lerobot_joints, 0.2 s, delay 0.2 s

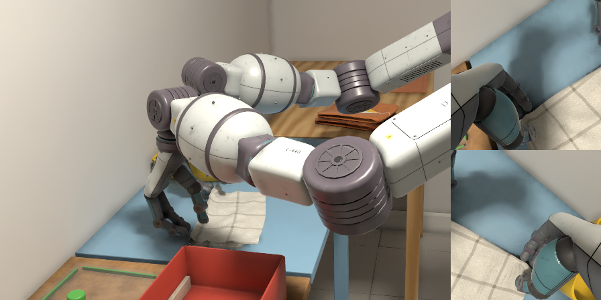R joints 80 27 -49 85 49 -101 44, 771 -123 43, -50 4 -87, 86 -7 -50, 27, tips 21 34 153, 30 82 154, 6 82 155. L joints 89 27 -64 81 58 -93 41, 785 86 41, -50 5 -87, -86 7 50, 27, tips 21 -34 153, 30 -82 155, 6 -81 154. Torso joints 439. Base. Camera 489 1359 645, 16 -93 -33, -99 -14 -6
{"right_j1.pos": 79.8, "right_j2.pos": 26.8, "right_j3.pos": -48.5, "right_j4.pos": 85.1, "right_j5.pos": 48.7, "right_j6.pos": -101.0, "right_j7.pos": 43.9, "right_grip.pos": 23, "right_thumb_x.pos": 21.3, "right_thumb_y.pos": 34.3, "right_thumb_z.pos": 153.2, "right_index_x.pos": 29.8, "right_index_y.pos": 81.6, "right_index_z.pos": 154.4, "right_middle_x.pos": 5.6, "right_middle_y.pos": 81.7, "right_middle_z.pos": 154.6, "left_j1.pos": 89.3, "left_j2.pos": 26.7, "left_j3.pos": -63.5, "left_j4.pos": 80.6, "left_j5.pos": 58.1, "left_j6.pos": -92.9, "left_j7.pos": 40.6, "left_grip.pos": 22, "left_thumb_x.pos": 21.0, "left_thumb_y.pos": -34.4, "left_thumb_z.pos": 153.0, "left_index_x.pos": 30.0, "left_index_y.pos": -81.6, "left_index_z.pos": 154.7, "left_middle_x.pos": 5.6, "left_middle_y.pos": -81.3, "left_middle_z.pos": 154.5, "t1.pos": 438.7, "forward.pos": 0.0, "left.pos": 0.0, "turn_left.pos": 0.0}

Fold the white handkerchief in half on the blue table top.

{"right_j1.pos": 82.9, "right_j2.pos": 25.6, "right_j3.pos": -47.8, "right_j4.pos": 82.6, "right_j5.pos": 49.6, "right_j6.pos": -102.9, "right_j7.pos": 42.6, "right_grip.pos": 22, "right_thumb_x.pos": 21.4, "right_thumb_y.pos": 34.1, "right_thumb_z.pos": 153.5, "right_index_x.pos": 29.9, "right_index_y.pos": 81.7, "right_index_z.pos": 154.4, "right_middle_x.pos": 5.8, "right_middle_y.pos": 81.7, "right_middle_z.pos": 153.8, "left_j1.pos": 92.5, "left_j2.pos": 25.6, "left_j3.pos": -63.4, "left_j4.pos": 78.1, "left_j5.pos": 59.7, "left_j6.pos": -94.4, "left_j7.pos": 39.4, "left_grip.pos": 22, "left_thumb_x.pos": 21.0, "left_thumb_y.pos": -33.7, "left_thumb_z.pos": 153.4, "left_index_x.pos": 29.8, "left_index_y.pos": -81.1, "left_index_z.pos": 154.8, "left_middle_x.pos": 5.8, "left_middle_y.pos": -80.9, "left_middle_z.pos": 154.1, "t1.pos": 438.4, "forward.pos": 0.0, "left.pos": -0.1, "turn_left.pos": 0.0}
